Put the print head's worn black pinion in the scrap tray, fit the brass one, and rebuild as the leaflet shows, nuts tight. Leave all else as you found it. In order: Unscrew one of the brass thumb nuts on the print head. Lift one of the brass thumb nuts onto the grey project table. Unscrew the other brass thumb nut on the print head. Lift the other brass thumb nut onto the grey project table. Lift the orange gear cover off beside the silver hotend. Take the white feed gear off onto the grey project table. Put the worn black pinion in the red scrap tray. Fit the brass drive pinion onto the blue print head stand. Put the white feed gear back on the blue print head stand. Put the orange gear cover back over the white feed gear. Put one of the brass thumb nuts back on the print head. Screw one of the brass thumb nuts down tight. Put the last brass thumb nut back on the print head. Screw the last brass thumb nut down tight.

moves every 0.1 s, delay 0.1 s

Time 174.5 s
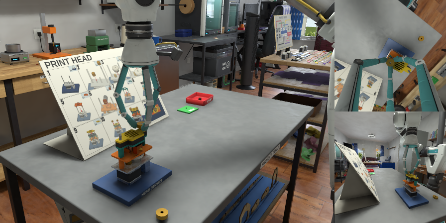C520 R485572414500600500441500420019t500484698i514509699m487508699e558480462

R501499499500494500500t500504499i495497499m505496499
R501499499500473500500t500499500i501500500m499500500
R501499499500450500500t500499500i501500500m499501500
R500500499500434500500t500498500i502500500
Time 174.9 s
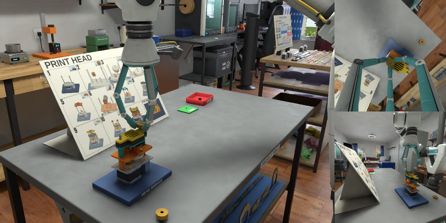C520 R485572414500600500463500407023t500482699i516510699m484508700e558482464

R500499499500427500500t500498500i502501500m499502500
R500499499501425500500t500498500e494519509
R501499498501424500500m499501499
R500499498501424500500t500499500i501500500m498501499
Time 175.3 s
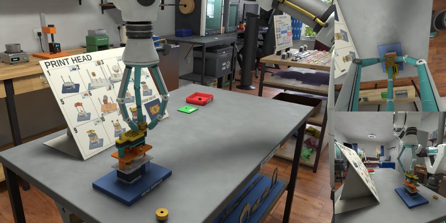C520 R485572415500600500546500411027t500480699i517511699m483510699e556488467

R500500498500424500500t500499500i501500500m498501500
R500500499500424500500t500498500i501500500
R500500499500424500500i501501500
R500499499500424500500e496515505
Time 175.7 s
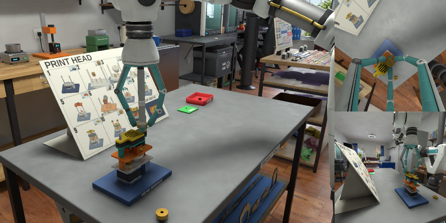C520 R485572415500600500598500480030t500478699i519511699m481511699e554495470

R500499498500424500500
R500499498500424500500t500500501
R500499498500424500500
R500499499500424500500
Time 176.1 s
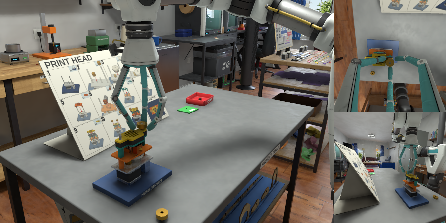C520 R485572414500600500578500563031t500478700i519511699m481511699e553500472

R500499499500424500500
R500499498500424500500
R500499498500424500500
R500500498500424500500e497510501
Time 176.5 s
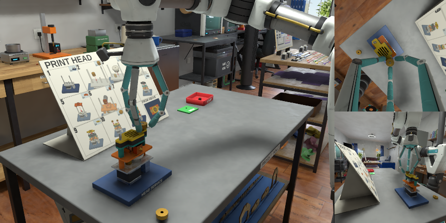C520 R485572415500600500500500600031t500478700i519511699m481511699e552505473

R500499498500424500500
R500500499500424500500
R500499499500424500500
R500499499500424500500
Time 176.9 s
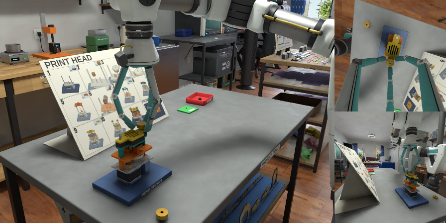C520 R485572415500600500423500563031t500478700i519511699m481511699e551508473

R500499498500428500500
R500499498500449500500
R500500498500473500500
hold
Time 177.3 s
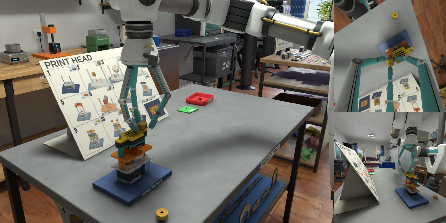C520 R485572415500600500400500503031t500478700i519511699m481511699e550511473

hold
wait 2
Rt500506500i496497500m504498500
hold
Rt500506500m504498500
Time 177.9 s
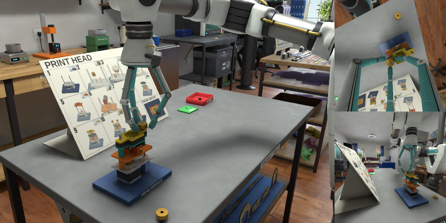C520 R485572414500600500400500502026t500481700i517510699m483510699e550511473

Rt500501499i496498500m504498500
Ri500499500m500499500
Rt500508497i493496497m507495497
Rt500515496i485491494m515491494
Rt500519494i479488491m521488491
R500499498501513500500i480488492
R500499498501536500500m520489492
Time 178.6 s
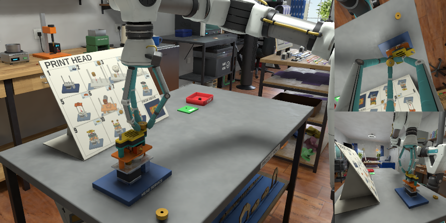C520 R485572415500600500400500502019t500485699i514509699m486507699e550511473

R500498498501558500500e502492499
R500498499500571501500
R500499499500575501500
R500499499500576501500
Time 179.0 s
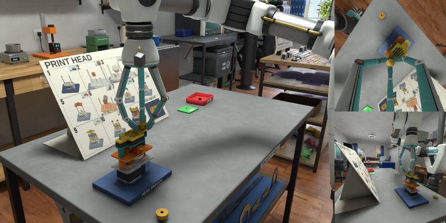C520 R485572415500600500421500562019t500485699i515508699m487508699e551508473

R500499499500576500500e503488499
R500499499500576500500
R500498499500577500500
R500498499500577500500
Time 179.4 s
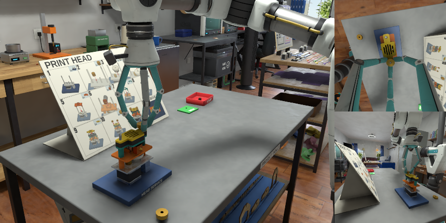C520 R485573414500600500498500600019t500485699i515508699m487508699e552504473

R500499499500577500500
R500499499500576500500
R500499499501576500500
R500499499501576500500
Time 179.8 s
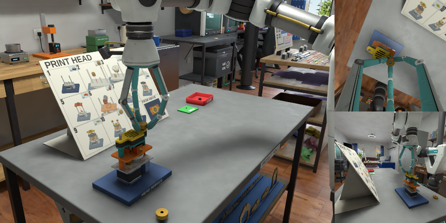C520 R485573414500600500576500565019t500485699i515508699m487508699e553500472

R500499499501577500500e504482494
R501499499500577500500
R501499499500576500500
R501499499500576500500
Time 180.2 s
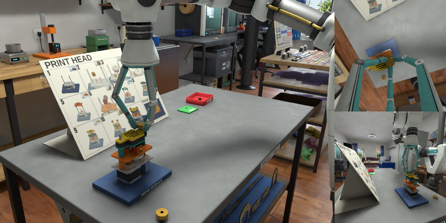C520 R485573414500600500598500481019t500485699i515508699m487508699e554494470

R501499499500576500500i479489491m519490492
R501499499500576500500
R501499499500576500500
R501499499500576500500
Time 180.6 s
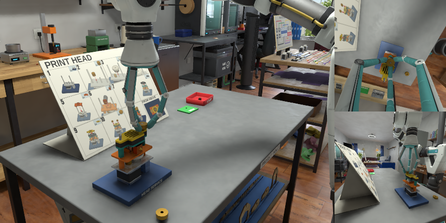C520 R484573414500600500547500412019t500485699i515508699m487508699e556488467

R501498498500576500500e504479487
R501498498500577500500
R501499498500563500500
R501499498500540500500
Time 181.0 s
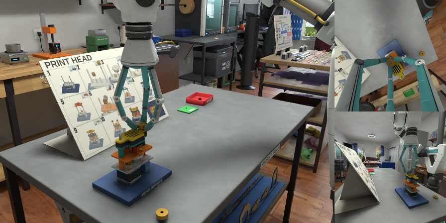C520 R485573415500600500462500408019t500485699i515508699m487508699e557481463

hold
hold
hold
hold
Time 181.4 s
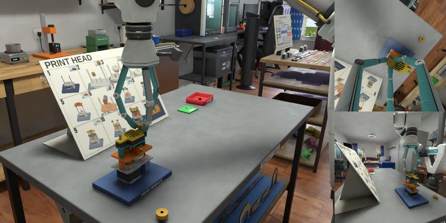C520 R485573415500600500441500419019t500485699i515508699m487508699e558480462

R501498498500499500500t500512496i484491494m515491494
R501498498500494500500t500504499i494497498m505497498
R501499498500473500500t500499500i501500500m499500500
R500499498500450500500t500499500i501500500m499501500
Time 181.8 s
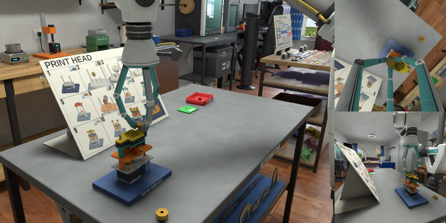C520 R485573414500600500448500415021t500484699i515509699m485508699e558481463

R500499498500433500500t500498500i502500500m500501500
R500499499500427500500t500498500i503501500m500502500
R500499499500425500500t500497500i503502500m498502500
R500499498500424500500i502501500
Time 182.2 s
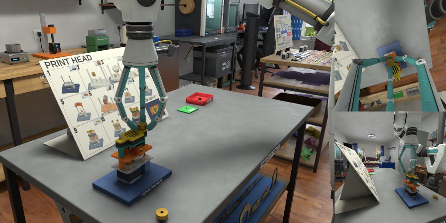C520 R485573414500600500526500403027t500481699i518510699m483510699e556488467

R500499498501424500500
R500499498501424500500t500499500m499500500e495517506
R500499498501424500500t500499500m499500500
R500500499500424500500t500499500i501500500m499500500
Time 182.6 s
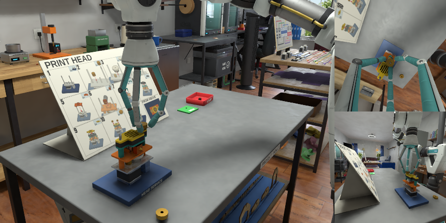C520 R485572414500600500591500459030t500479699i519511699m482511699e554494470

R500500499500424500500t500499500m499500500
R500499499500424500500
R500499498500424500500
R500499498500424500500e497512503
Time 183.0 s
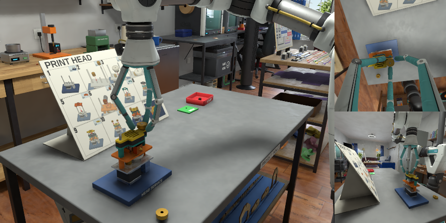C520 R485572414500600500590500545031t500478699i520511699m481511699e553500472

R500499499501424500500
R500499499500424500500
R501499499500424500500
R500500499500424500500
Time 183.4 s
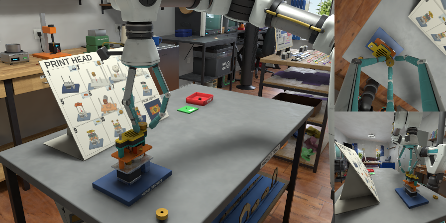C520 R485572414500600500522500598031t500478699i520511699m481511699e552503473

R500499499500424500500
R500499498501424500500
R500499498501424500500
R500499498500424500500
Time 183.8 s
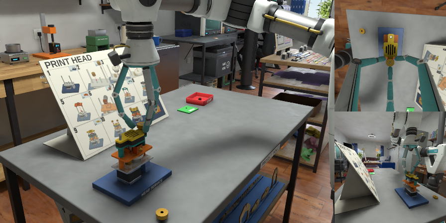C520 R485572414500600500438500579031t500478699i520511699m481511699e551507473

R500500498500424500500
R500500499500429499500
R501499499501449500500
R500499498500472500500
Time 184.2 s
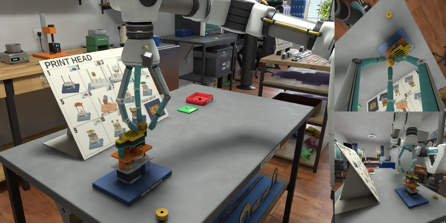C520 R485573415500600500400500510031t500478699i520511699m481511699e550511473

R501499498500490500500
hold
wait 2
Rt500505500i496498500m504498500
hold
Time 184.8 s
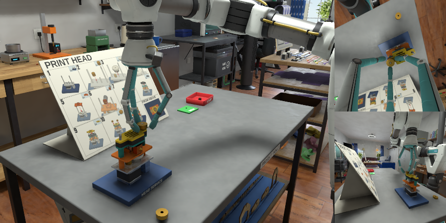C520 R485573414500600500400500501031t500478699i519511699m481511699e550511474

Rt500505500i496498500m504498500
Rt500505500i496498500m504498500
Rt500501500i500501500m504497500
Rt500503499i496498499m504498499
Rt500509496i488493495m511493495
Rt500513496i484491494m514492494
R500499498500513500500t500512496e500496499
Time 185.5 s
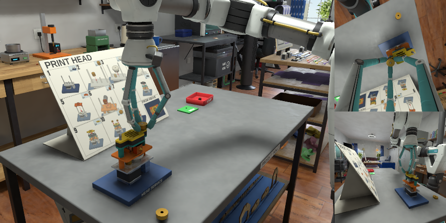C520 R485573415500600500400500501020t500484699i515508699m486508699e550511474

R500499498500537500500i486492495
R499499498501559500500
R499499498500571500500i485492495m514492495
R499499499500575500500
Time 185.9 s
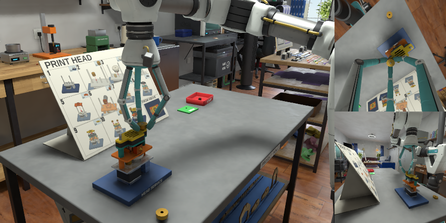C520 R485573414500600500410500543020t500484699i515507699m487508699e551509473

R500499499500576501500t500513495i482492493m516490493
R500499499501576500500t500515495i480492493m518487492
R500499499501576500500t500516494i479492492m519487491e503488498
R500499500500576500500t500516495m518486492
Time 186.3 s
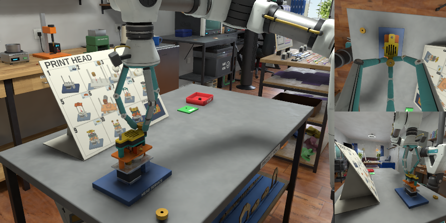C520 R485573414500600500476500597019t500484699i515506699m487509699e551506473

R500499500500576501500
R501499500500577501500i479493492
R500499500500577500500
R501499499500577500500e503484495
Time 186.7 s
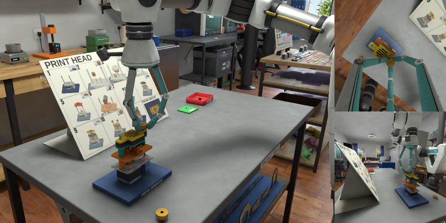C520 R485573414500600500560500580019t500484699i515506699m486508699e553502472

R501499499500576500500
R501498499501576500500
R501499499500576500500
R501499499500576500500
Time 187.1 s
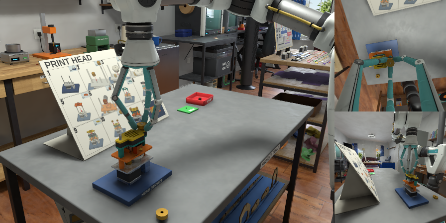C520 R485573414500600500600500503019t500484699i514507699m486508699e554496470

R501499499500576500500
R501499499500576500500
R501499498501576500500i479494493
R501499498500577500500m519485491e504481490
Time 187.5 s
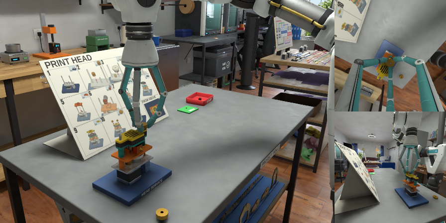C520 R485573415500600500566500425019t500485699i514507699m486508699e555491469

R501499498500577500500
R501499498500577500500
R501499498500576500500
R500499498500563500500
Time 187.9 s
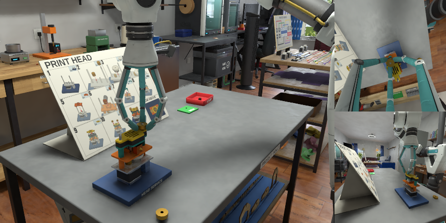C520 R485573415500600500483500402019t500485699i514507699m486508699e557483465

R500499498500539500500
R500499499500518500500
hold
hold
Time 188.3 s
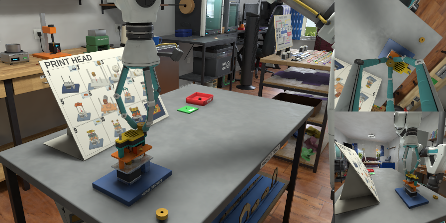C520 R485573414500600500441500419019t500485699i514507699m486508699e558481463

hold
Rt500511497i484495495m515489494
R500498498500499500500t500504499i494498498m505496498
R500494498t500499500i501500500m499500500
R500489498t500499500i501501500m499500500
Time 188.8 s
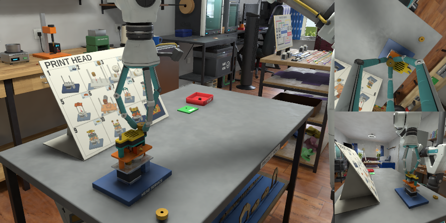C520 R485573414500600500441500419021t500484699i515508699m485509699e558481463

R500481497500498500500t500498500i501501500m499500500
R501476496501495500500t500498500i501501500m498501500
R503481490501484500500t500497500i503502500m497502500
R505489483500470500500t500497500i503502500
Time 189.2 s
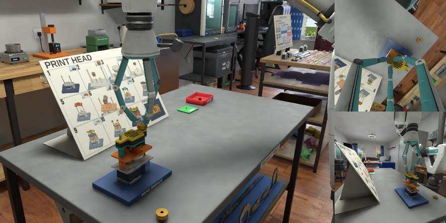C520 R485566414500600500447500415026t500481699i517509699m483510700e559479462

R508496474500454500500t500497500i502502500m498501500
R509499468500443500500
R510501464500436500500
R510505463500434500500
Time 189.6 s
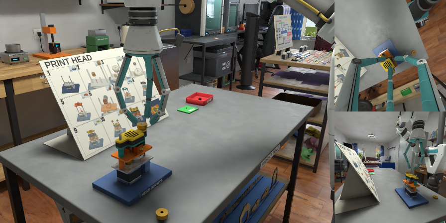C520 R488565404500600500504500400031t500478699i519511699m481511700e556482461

R510516463500433500500
R511530463500432499500
R511547463500432500500e476533491
R511559463500432500500
